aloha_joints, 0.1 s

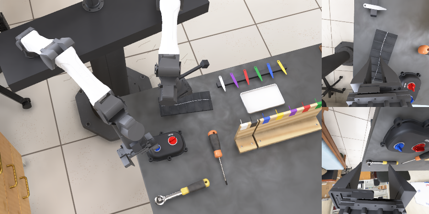R joints 18 56 51 31 93 15, 650 -109 878, 64 16 -75, -7 99 14, 75. L joints 28 55 52 77 104 -59, 490 157 871, 5 24 -97, 100 3 5, 24. Camera 1100 -267 2271, -38 19 -90, 45 89 0
[0.492, 0.953, 0.914, 1.351, 1.808, -1.032, 0.32, 0.307, 0.983, 0.893, 0.548, 1.615, 0.268, 1.00]

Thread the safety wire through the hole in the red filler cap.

[0.494, 0.949, 0.979, 1.266, 1.833, -1.178, 0.32, 0.307, 0.983, 0.893, 0.548, 1.615, 0.268, 1.00]
